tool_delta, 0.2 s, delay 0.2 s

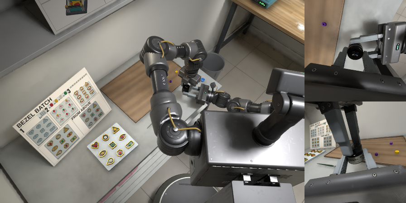R 241 1179 795, -96 0 29, 29 0 96, 42. L 240 1148 795, 0 100 0, 77 0 -64, 42. Base. Camera 1267, 4 86 52, 100 -4 0

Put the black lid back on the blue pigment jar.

R501500500500500500491 L499500500500500583492 B500500500
